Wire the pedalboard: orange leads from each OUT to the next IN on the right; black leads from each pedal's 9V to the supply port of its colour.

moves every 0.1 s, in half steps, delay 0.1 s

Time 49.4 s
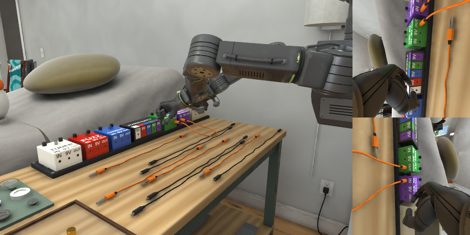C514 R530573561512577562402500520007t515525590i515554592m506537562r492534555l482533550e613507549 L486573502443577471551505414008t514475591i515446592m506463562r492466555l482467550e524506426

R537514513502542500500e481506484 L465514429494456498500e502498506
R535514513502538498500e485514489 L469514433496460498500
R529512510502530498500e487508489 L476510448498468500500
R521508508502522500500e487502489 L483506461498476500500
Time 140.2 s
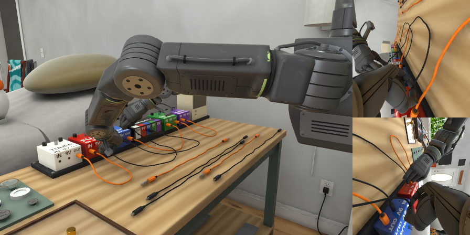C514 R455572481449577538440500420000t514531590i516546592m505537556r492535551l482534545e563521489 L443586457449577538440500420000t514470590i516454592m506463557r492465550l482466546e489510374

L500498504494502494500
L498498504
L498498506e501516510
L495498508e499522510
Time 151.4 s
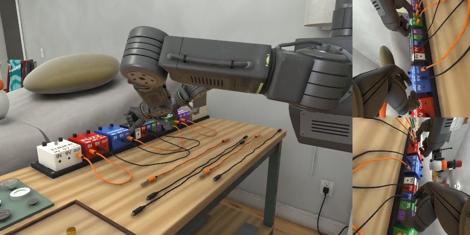C514 R493572509490578561402501483007t515525591i515554591m506537562r492534555l482533550e586512513 L460571469432573500516515402007t514475590i515446591m506464563r492466555l482467550e491505380

R559504521502544500500e504494502 L509506461491454491500
R562506523502544500500e504492502 L509506459491454491500
R566506523502544498500e504492502 L509508457490452493500
R570508526502546498500e508496505 L508510452490452493500
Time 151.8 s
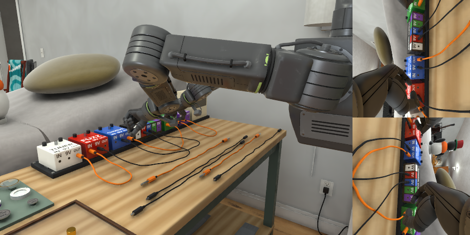C514 R503573513505578563400500508007t515525591i515554591m506537562r492534555l482533550e588512514 L461572462439576479542508409007t514475590i515446591m506464563r492466555l482467550e492504383

R574510528502546498500e506482502 L508512448492452493500e508496527
R578514528502546500500e504470500 L508514446492452495500e508496525
R580514530502544500500e500460496 L510514445494452496500e508492523
R578516528502542500500e498456494 L510514445494454498500e510490525
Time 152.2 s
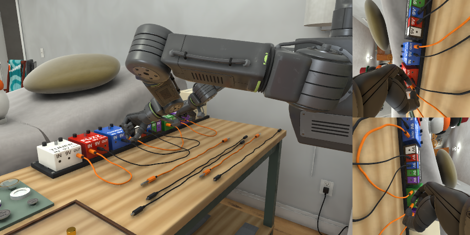C514 R515575517521577560406500533007t515525591i515554591m506537562r492534555l482533550e590509515 L463575453450577460565503424007t514475590i515446591m506464563r492466555l482467550e493504386

R572514526502538498500e497456492 L508514448496460498500e510484523
R559512521502530498500e495466492 L507512458498468500500e510484521
R545508516500522498500e496476494 L504508468498476500500e509488517
Re498486496
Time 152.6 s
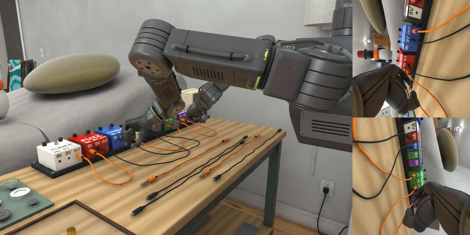C514 R526577522532577556414499551007t515525591i515554591m506537562r492534555l482533550e590502514 L464577445461577449580501440007t514475590i515446591m506464563r492466555l482467550e494501389

R514500503
L502498496500498500500
hold
hold
hold
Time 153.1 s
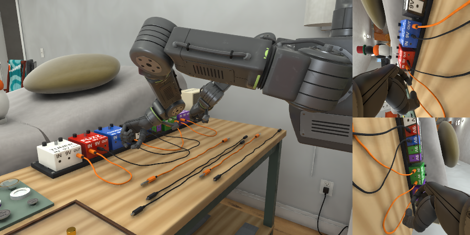C514 R529577522535577554416500554007t515525591i515554591m506537562r492534555l482533550e590500514 L465578443463577447582500443007t514475590i515446591m506464563r492466555l482467550e495500390

hold
hold
R498500498 L500500498
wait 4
B496500500
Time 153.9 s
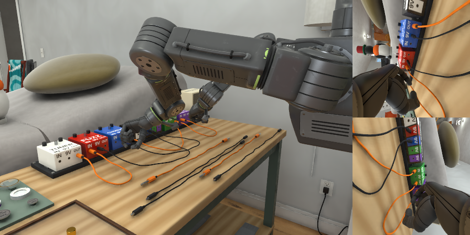C514 R528577522535577554416500554007t515525591i515554591m506537562r492534555l482533550e590500514 L464578443463577447582500443007t514475590i515446591m506464563r492466555l482467550e495500390

B484500500
B468500500
B454500499
B448500499
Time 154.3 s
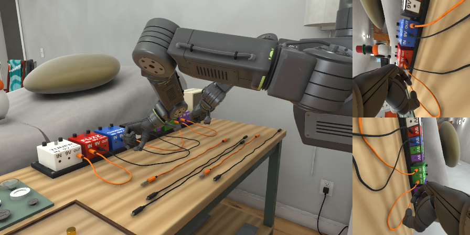C514 R532578519535577554416501554007t515525591i515554591m506537562r492534555l482533550e595500510 L468579440464577447582500443007t514475590i515446591m506464563r492466555l482467550e500500386

B450500499
B460500500
B476500500
hold
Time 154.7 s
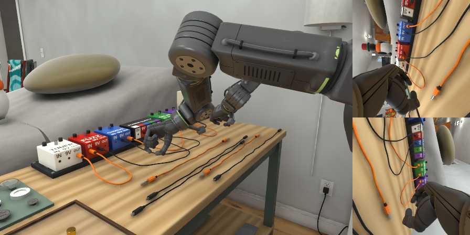C514 R551577506535577554416499554007t515525591i515554591m506537562r492534555l482533550e611500498 L487577427463577448582501443007t514475590i515446591m506464563r492466555l482467550e516501375

hold
hold
hold
hold
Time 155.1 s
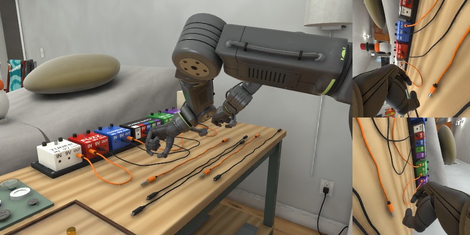C514 R551578506535577554416500554007t515525591i515554591m506537562r492534555l482533550e612501497 L486579428464577447582500443007t514475590i515446591m506464563r492466555l482467550e517501374

hold
hold
hold
R500520506500502500500 L500520500500504500500e503506512
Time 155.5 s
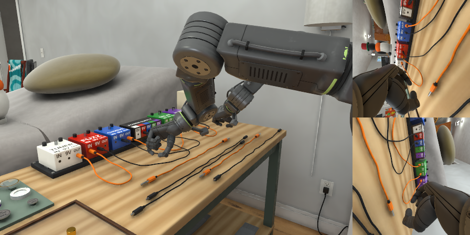C514 R551577506535577554416500554007t515525591i515554591m506537562r492534555l482533550e613500497 L487578427463577447582501443007t514475590i515446591m506464563r492466555l482467550e517500374

R499540510500504500500 L500538500500508500500e503516516
R499558514500506500500 L500556500500510500500
R497566512500508500500 L500564500500510500500
R497566508500508500500 L500564500500510500500
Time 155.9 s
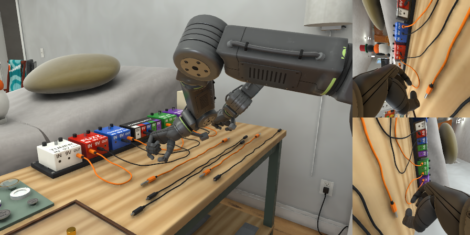C514 R551581507536577553417500556007t515525591i515554591m506537562r492534555l482533550e611504497 L487581427462577448581500441007t514475590i515446591m506464563r492466555l482467550e518502375

R500560504 L500560498500510500500
R502548502500504500500 L502548498
R502536500 L502536498
R502524498 L502524498500502500500
